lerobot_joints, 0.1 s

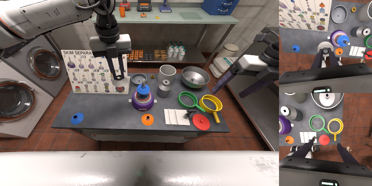R joints 113 79 -105 112 -84 95 -136, 386 -400 249, 0 0 -100, -21 -98 0, 104. L joints 98 26 -85 94 -82 99 -100, 461 95 280, 0 1 -100, 20 -98 -1, 24. Torso joints 348. Base. Camera 143 0 587, 58 0 -81, 0 -100 0
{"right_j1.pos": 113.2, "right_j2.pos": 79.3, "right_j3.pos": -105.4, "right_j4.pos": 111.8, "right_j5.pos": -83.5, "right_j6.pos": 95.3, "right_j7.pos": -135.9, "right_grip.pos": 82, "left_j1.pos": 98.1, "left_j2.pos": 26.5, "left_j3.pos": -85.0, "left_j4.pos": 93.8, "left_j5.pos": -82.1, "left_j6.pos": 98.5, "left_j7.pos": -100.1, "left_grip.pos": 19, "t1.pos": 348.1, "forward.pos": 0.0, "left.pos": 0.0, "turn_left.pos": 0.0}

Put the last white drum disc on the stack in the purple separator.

{"right_j1.pos": 113.2, "right_j2.pos": 79.4, "right_j3.pos": -105.4, "right_j4.pos": 111.8, "right_j5.pos": -83.5, "right_j6.pos": 95.3, "right_j7.pos": -135.9, "right_grip.pos": 82, "left_j1.pos": 98.2, "left_j2.pos": 17.1, "left_j3.pos": -84.6, "left_j4.pos": 85.5, "left_j5.pos": -83.0, "left_j6.pos": 98.2, "left_j7.pos": -104.9, "left_grip.pos": 14, "t1.pos": 348.0, "forward.pos": 0.0, "left.pos": 0.0, "turn_left.pos": 0.0}
